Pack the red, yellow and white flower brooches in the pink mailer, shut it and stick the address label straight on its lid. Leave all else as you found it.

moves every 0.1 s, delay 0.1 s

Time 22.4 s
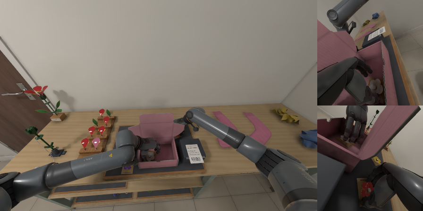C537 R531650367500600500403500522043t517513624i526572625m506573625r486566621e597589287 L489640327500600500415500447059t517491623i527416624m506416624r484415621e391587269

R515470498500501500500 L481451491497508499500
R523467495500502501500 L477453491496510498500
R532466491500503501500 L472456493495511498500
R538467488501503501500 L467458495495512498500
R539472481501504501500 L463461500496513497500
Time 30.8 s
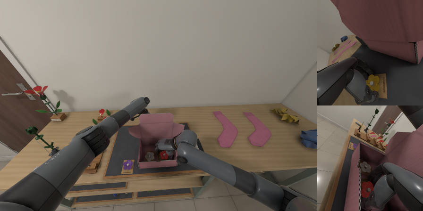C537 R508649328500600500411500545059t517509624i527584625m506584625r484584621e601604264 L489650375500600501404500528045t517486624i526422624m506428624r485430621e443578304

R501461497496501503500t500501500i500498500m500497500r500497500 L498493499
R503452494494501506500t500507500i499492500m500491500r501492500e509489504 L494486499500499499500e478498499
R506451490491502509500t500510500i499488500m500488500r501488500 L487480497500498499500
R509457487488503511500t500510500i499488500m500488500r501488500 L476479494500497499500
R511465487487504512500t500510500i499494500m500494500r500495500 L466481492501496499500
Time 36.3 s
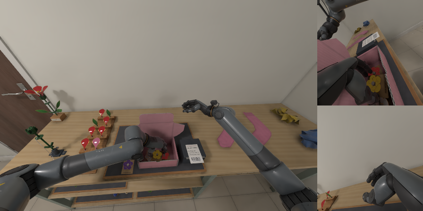C537 R542604379410542510511500599028t517524624i526569625m506569624r485569621e605600263 L498643329500600500407500464059t517491624i527416625m506416625r484416621e398591276

L501499500e508521488
R500500500 Le514530483
Le517532480
Le520531479
L500499500e524530479
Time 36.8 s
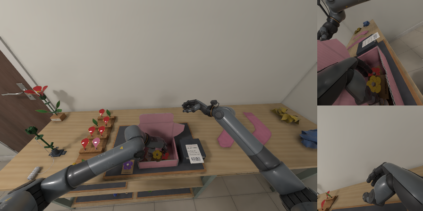C537 R542604379410542510511500599028t517524624i526569625m506569624r485569621e605600263 L498643329501600500407500464059t517491624i527416625m506416625r484416621e403602269

Le519521485
L500500500
hold
hold
hold
L495482498499499499500
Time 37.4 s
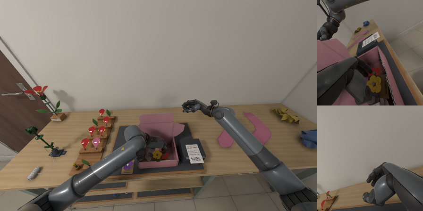C537 R542605379410542510511500599028t517524624i526569625m506569624r485569621e605600263 L498643329500600500407500464059t517491624i527416625m506416625r484416621e410611263

L488465495498497497500t500496500i500503500m500503500r500503500
L477460491496495494500t500494500i499509500m500509500r500505500
L467464487494494492500i500505500m500505500
L460469486493492491500t500496500i500505500m500506500r500505500e476495469
L456474485493491490500t500496500i500504500m500504500r500505500e477496462
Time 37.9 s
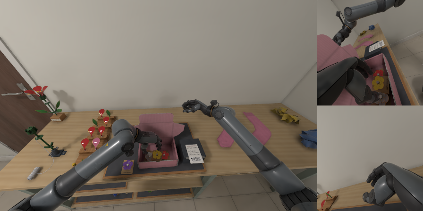C537 R542605379410542510511500599028t517524624i526569625m506569624r485569621e605600263 L489628325508600495410506458048t517486624i526422625m506422625r484420621e402608259

L452479487492490489500t500496500r500505500e479495458
L450483490492489488500t500496500
L450488494491489488500i500502500m500502500
R500500500 L453492499491489488500t501492498i500505499m500503499
L456497507492488489500t500499500i500500501m500500499
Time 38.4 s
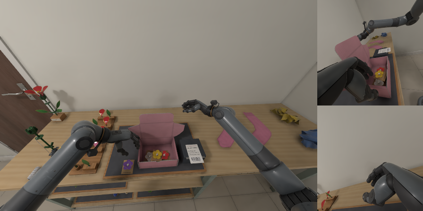C537 R542604379410542510511500599028t517524624i526569625m506569624r485569621e605600263 L465617319531594486422517440039t517481624i526426625m506426625r485426621e393605237

L460501515493487489500i500499500m500499500
L466505524493487489500
L471508531493487489500
L478509538493487490500
L483509543493487490500
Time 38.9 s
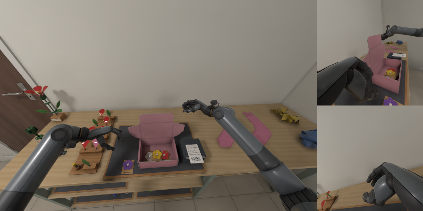C537 R542604379410542510511500599028t517524624i526569625m506569624r485569621e605600263 L445617328554583484442522421038t517480624i526426625m506426625r485426621e394606233

L490508546493487490500
L495506547493487490500
L501502547493487490500
L505499546493487490500
L509497545493486490500
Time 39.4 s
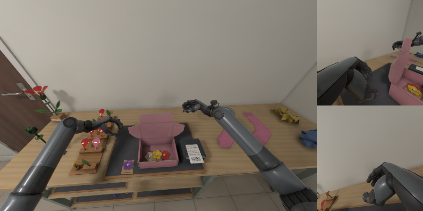C537 R542604379410543510511500599028t517524624i526569625m506569624r485569621e605600263 L441619352572568488467519408038t517480624i526426624m506426625r485426621e399608249

L512494543493486490500
L515492540493487490500
L517491537493487490500
L519491535494486490500
L520492533494486490500
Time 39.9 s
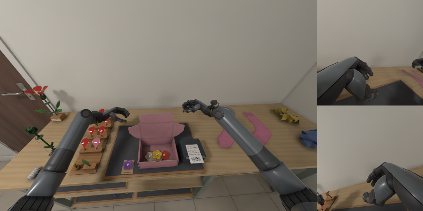C537 R542605379410543510511500599028t517524624i526569625m506569624r485569621e605600263 L448616375586551498493509401038t517480624i526426624m506426625r485426621e407608263

L520497530495487491500
L519501525496488492500
L513502515498493495500
hold
L500500500500499500500
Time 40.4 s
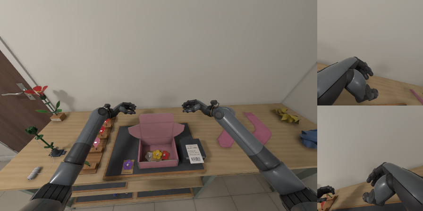C537 R542605379410542510511500599028t517524624i526569625m506569624r485569621e605600263 L457614390592537512513500401038t517480624i526426624m506426625r485426621e415609270

hold
hold
B499500500
B491500500
B476500500
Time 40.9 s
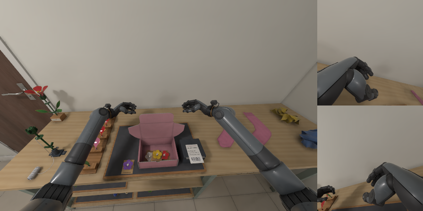C537 R542605379410542510511500599028t517524624i526569625m506569624r485569621e605600263 L457614390592537513514500401038t517480624i526426624m506426625r485426621e415610270

B460500499
B451500499
L500494492 B448500499
B452500499
B463500499
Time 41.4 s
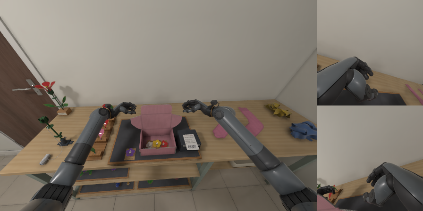C537 R542604380410542510511500599028t517524624i526569625m506569624r485569621e605600264 L457614390592537513514500401038t517480624i526426624m506426625r485426621e415610271

B480500499
hold
hold
hold
hold
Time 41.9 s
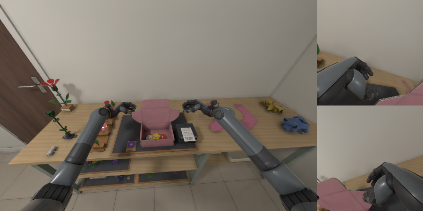C537 R542605379410542510511500599028t517524624i526569625m506569624r485569621e605600263 L457614390592537513514500401038t517480624i526426624m506426625r485426621e415610270

hold
hold
hold
hold
hold
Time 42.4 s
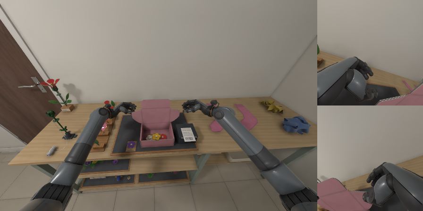C537 R542604379410542510511500599028t517524624i526569625m506569624r485569621e605600263 L457614390592537513514500401038t517480624i526426624m506426625r485426621e415610270

hold
R481499498500502500500 L500499498
R463499497500504500500 L501499498501499500500
R454499496500505500500
R455498495501505500500t500503500i500497500m500497500r500497500
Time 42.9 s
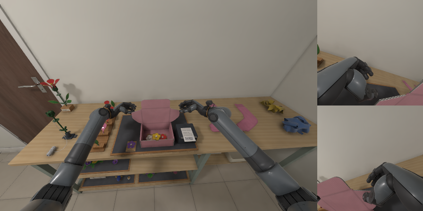C537 R534604379410543512514500599028t517524624i526569625m506569624r485569621e602602264 L457614390592537514515500401038t517480624i526426624m506426625r485426621e415610269

R461499496501505501500t500505500i500495500m500495500r500494500
R467500497500505501500
R469501497500505500500t499505500i500495500m500495500r501494500
R471500497500504500500t499504500i500495500m500495500r500497500
R482500498500503500500t500504500i500495500m500495500r500500499
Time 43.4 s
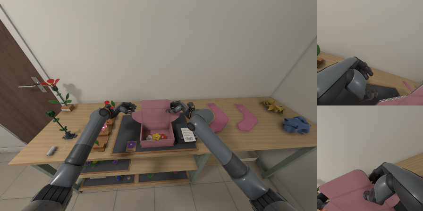C537 R513604377412542521523500597018t517529624i525564625m506564625r486564621e587613265 L457614390592537514515500401038t517480624i526426624m506426625r485426621e415610269

R493500499t500505500i500495500m500495500
Rt500505500i500495500m500495500r500501500
R502500500t500505500i500495500m500495500
Rt500505500i499495500m500499500r500501500
Rt500505500i499495500m500501500
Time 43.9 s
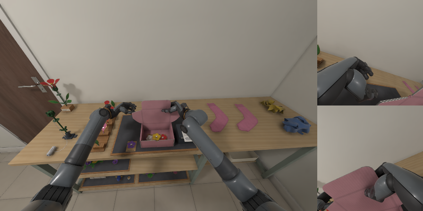C537 R509604377412542523525500597004t517536624i524557625m506557625r486564621e582616265 L457614390592537514515500401038t517480624i526426624m506426625r485426621e415610269

Rt501506498i500497499m500497499r500499500 L499499491501501500500
R500500500500502500500t502516493i499491496m500492497r500498500 L499499476503501500500
R500500499500504500500t504526487i499485492m500489495r500497499 L500499468503501500500
R500500498500504500500t504528486i499485492m500489495r500496499 L502499471
R500500499500503500500t504528487i499485493m500489495 L507500478
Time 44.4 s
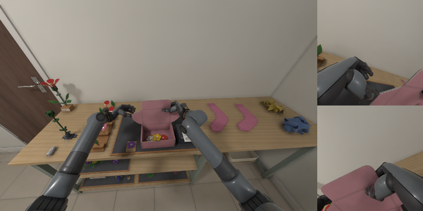C537 R509604377413542525528500596000t516539623i524553624m506556625r486563621e581617264 L457614381592537515514503401037t517480624i526426624m506426625r485426621e413614261

R501500501t505528487 L512501483
L516501485t500503500
R500500501500499500500r500497499 L518500487
R499500501500498500500 L519500491t500504500
R499500501500497500500 L520501495
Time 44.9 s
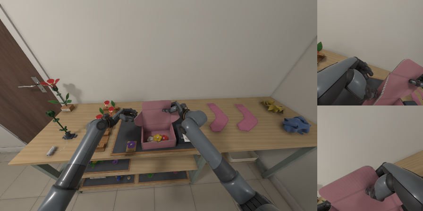C537 R509604377413542526528500596000t516540623i524552624m506555625r486561620e581617264 L462614372592537514514504401036t517478623i526426624m506426625r485426621e414617253

L526501501500503500500t500496500i500504500m500505500r501506500
R500500500500499500500 L537500507500506500500
Rt503514495i499492497m500494498r500499500 L542498511500508500500i500504500m500505500r501506500
Rt500499500i500499500m500499500r500501500 L541497512500509501500t501495500i500504500m500505500r501506500
R500500500i500501500m500501500 L530497509500507501500t501501500i500504500m500505500r501506500
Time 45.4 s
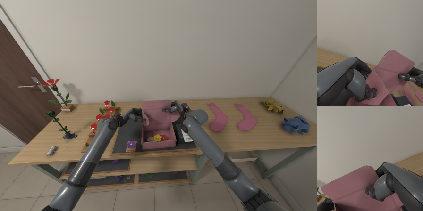C537 R509604377412543522525500597000t516540623i524553624m506556625r486561620e583615265 L478614373593537507506504400030t516477623i526430624m506431625r485431621e419617258

R501500500t500498500m500502500r500503500 L513499504i500504500m500505500r501506500
R513499499501497500500t500498499i500502499m500503499r500503500 L502500500i500504500m500506500r501506499
R533498499502491499500t500498500i500502500m500503500r500504500 Li500504500m500506500r500501499
R549499500502488499500t500491500i501511500m500508500r499509500 L500499500500500500500i500504500m500501499
R556502501502489500500t500486501i502516500m500512500r499514501 Li500505500
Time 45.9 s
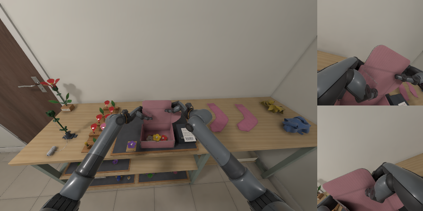C537 R516604377411543518519498598004t516537623i524556624m506559625r486564620e592611265 L487613375593538501500504400026t516479624i525436625m506438625r486439621e422616264

R553507505502491501500t501485500i502516500m500513499r499515501 L501500500i500505500
R547512512501494502500m500510499r499509500 Lt501491499i500503499m500504500
R535513524500496503500m500505500r500502500 Lt502479495i499508496m500507498r500502500
R520515539500497504500t500498500r500497500 L499500500t503469490i499514494m500510497r500503499
R507511537r500496500 Lt503473490i499514494m500508496r500503499
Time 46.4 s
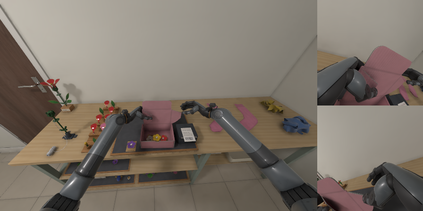C537 R542609382408540506505496600036t517521623i526573624m506573624r484580621e605598267 L486613375593538501500504400017t517474623i525440624m506440624r486438621e422616264

R500506520500500501500r500496500 Lt502481493i499514495m500509497r500503499
hold
Lt502481493i499516494m500510496
Lt502478492i499516494m500510496r500501500
R500500500 Lm500510496
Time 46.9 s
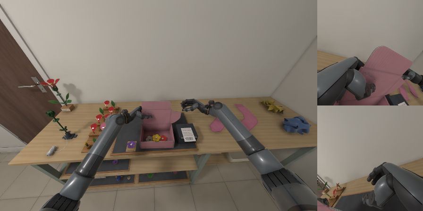C537 R543611392407537505504496600038t517520623i526574624m506574625r485575621e599598276 L486613375593538501500504400005t517466621i524444623m506444623r486442619e422616264

hold
L500500501
hold
hold
hold
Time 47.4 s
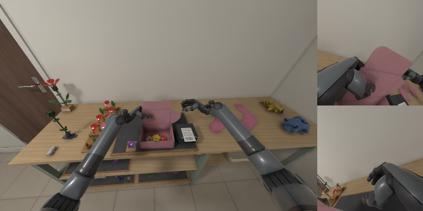C537 R543611392407537505504496600038t517520623i526574624m506574625r485575621e599598275 L486613375593538501500503400005t517466622i524445624m506445624r486442620e422616264

R486505492500502500500 L500501499500496500500
R475508482500503500500 L501501499500492499500
R480505474 L501500497500487499500
R493501473 L502500497500484499500
R498501475 L502499498500484499500t503477491i499516493m500511494r500501500
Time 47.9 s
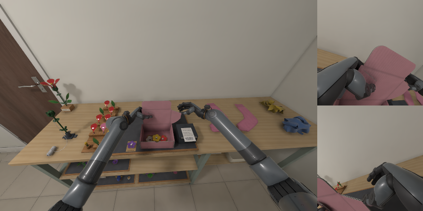C537 R536613384408537508507496600037t517520623i526574624m506574625r485575621e601601269 L486613375592537514514503401005t516466622i524445624m506444625r486442620e425619260

R497501478t500499501 L502499499501487500500e520509485
R492502481t500498501 L501499500501492500500m500513493r500505498
R487501482t500497501
R484501485t500495500 L499499501500500499500
R483501488 L500500501500501500500
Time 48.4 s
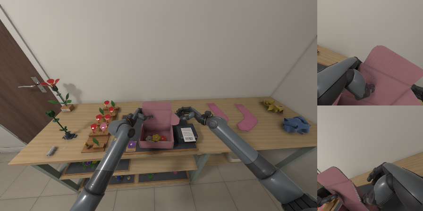C537 R532614373408537508507496600034t517523624i526574624m506574625r485575621e605602260 L486613375589537527528503404005t515466622i524445624m506443625r486439621e432623253

R482500492t500494500 L500500501500504500500
R480500496t500500501i500498500m500497500r500497500 L500500501500507500500
R473500501t500503500i500496500m500495500r500495500 L500501502500510501500
R466500506500499500500t500504500m500495500 L499501502500512501500t505478492i499515493
R465501509500498500500t500505500i500496500m500495500r500495500 L499501502499512501500
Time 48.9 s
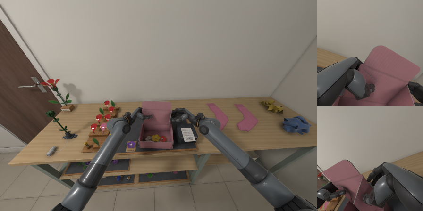C537 R521614371407537507506496600032t517522624i526571624m506570625r485571621e601606259 L486613375592537515514504401005t515466622i524445624m506444625r486441620e425619258

R470501508500498500500t500501500i500496500m500495500r500495500 L499502502499511501500
R483501505t501499500i500496500m500495500r500495500 L500502502500509501500
R495500502500500500500t501498500i500496500m500495500r500495500 L500501501500507500500
Ri500496500m500495500r500495500 L500501500500504500500
Ri500496500m500495500r500495500
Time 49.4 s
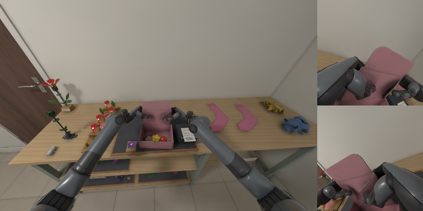C537 R511614373407537505504496600026t516522624i525566624m506563625r486564621e594609265 L486613375593537498497504400005t516467622i524446624m506445624r487444619e418613266

Ri500496500m500495500r500495500
Ri500496500m500494500r500495500
Ri500496500m500500499r500495500
Ri500496500r500500499
Ri500495500m500501499r500501499
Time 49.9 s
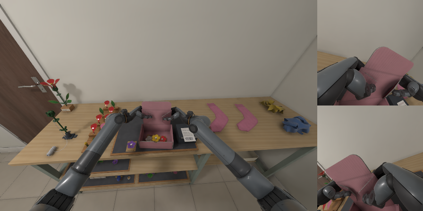C537 R511614373407537505504496600023t517520624i525560625m506559625r486558622e594609265 L486613375593537498497504400005t516467622i524446623m506445624r487444619e417613266

R499500499503497500500t500505500i500498500m500499500r500499499 L500501498503500501500
R498501497508492500500t501516497i500494498m500496499 L500501495507500501500
R499501496511489499500t502528492i499488494m500493497r500498499 L500501493511500500500
R500501496512488498500t503532489i499484492m500492496r500497499 L500502492513500500500
R500501495514489498500t502521492i499484493 L499502492514499501500t503476491i499513494r500499501
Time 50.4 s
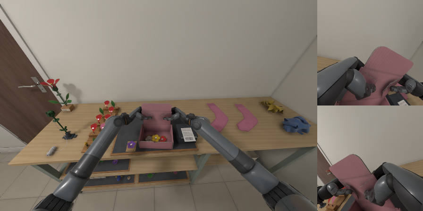C537 R510615372408538499492484598005t517534621i524556624m506556623r486557620e598605268 L486613373593538503496516401005t517467622i524446624m506446624r487444619e417614263

R501501494516490498500t502520493i498482493m500493498 L499503490515499501500
R501503494516490498500i498481492r500499500 L499504489516500501500
R501504494517491497500t502522491i498480491m500493498r500499500 L500505490517500501500
R501506494517491497500t501524490 L500506490517500501500t502478492i499515494r500501500
R502507494517491497500 L501507490517500501500
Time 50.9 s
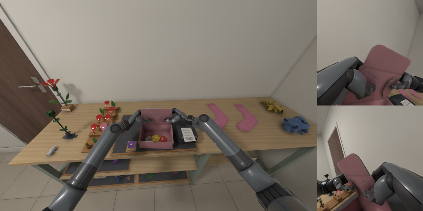C537 R510615368410543494474457587004t519533622i524554624m506551622r487555620e594608268 L486614369592537514497543410005t518466622i524444624m506446624r487443620e418618256

R502508495517492497500 L502508491517500501500
R502510494518494496500 L501509491517500501500
R501510494517495497500 L501509492517499502500
R501510494516496497500t500522492i499483493m500496498r500499500 L501508493517499502500t501476490r500501500
R502508496511497498500t500511497i499492497m500498499 L500506496512500501500
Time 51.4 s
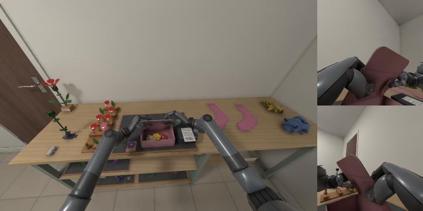C537 R511619365413548499463435566004t518532622i524554624m506552623r487555619e588612267 L487618363591533526496569428005t517467623i524445624m506447624r487444620e425622248

R504505499t501500500i500501500m500501500r500501500 L500503499505500500500
R505503501501499499500t500499500r500502500 L499500501
R507502501t500498500i500501500m500502500r500503500
R516500499498503496500t499498500i500501500m500502500r500503500
R527497496496509492500t500497499i500502499m500503499r500504500
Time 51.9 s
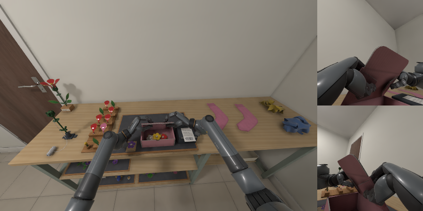C537 R513620364413550501461431560010t518529623i525558625m506554623r487556619e586614266 L487619363591531528496574433005t517467623i524445624m506447624r487445620e429624247

R530493494495512490500t499491500i501511499m500513500r499510501e535487478
R527489495495513490500t499485500i501515499m500520500r499516501e536482481 Lt500477491r500501500
R518484500495513490500t499483501i502522500m500523501r498519501e534477489
R508479504495513490500t499483500i502519500m500520501r498520501
R500473507496512490500t500490500m500513501
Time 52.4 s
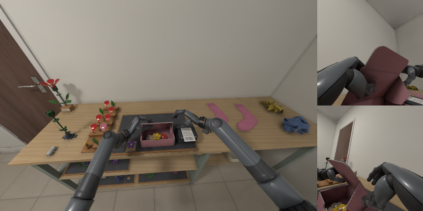C537 R527615364426566514465444575047t517514623i526577624m506577624r485575621e603605257 L486619363591531528496574433005t517467623i524445624m506446624r487446620e429624247

R494470509496512490500t500496500i500505500r499508500
R490471508495513490500
R485473506495514490500
R478478501496514490500
R470483496496514490500
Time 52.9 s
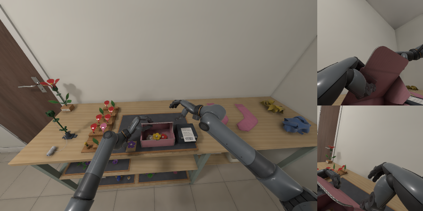C537 R523601367444580523474457587062t517507623i527586624m506586624r484586621e605601263 L487619363591531528496574433005t517467623i524445624m506446624r487446620e429624247

R461487491496514490500
R455490488495514490500
R453491486495513490500
R452491485496513490500
R466494489497509493500
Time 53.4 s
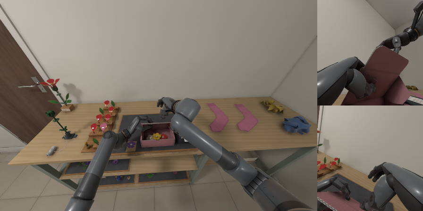C537 R501595362467590527490469594062t517507623i527586624m506586624r484586621e586606278 L487619363591531528496574433005t517467623i524445624m506446624r487446620e429624247

R486498495
hold
R503500500500500500500
R501500501
Lt499477491r500501500
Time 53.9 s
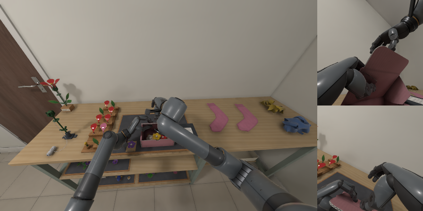C537 R495594360472592527494470595062t517507623i527586624m506586624r484586621e577605285 L486619363591531529496574433005t517467623i524445624m506446624r487446620e429624247

R500504492 L500500500498500500500
R502509480501499500500 L500500500494500500500
R503515476502499500500 L500501500488500500500
R502519479 L500501501484500499500
R502524487 L499499502483500499500i499512494r500503499
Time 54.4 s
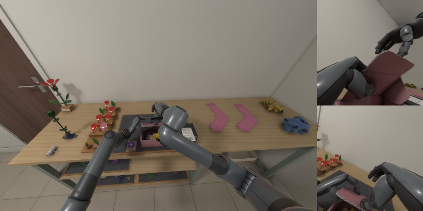C537 R495598352472592528493469595060t518510623i527586624m506586624r484586621e580608280 L487619363591534524496565424005t515469623i524448623m506446624r487445620e425623247

R504528493t499496500 L499498502484500499500t503474490i499508496
R508530500t498495500 L499497502489500499500t505472489i500505497m500509495
R512530506498500500500t497494500 L500498500495500499500t507471489i500502499
R513528512497500500500t496494500 L500500500501503500500t508471489r500506497
R511523517496500499500t497499500i500498500m500499500r500499500 L500501500506507500500
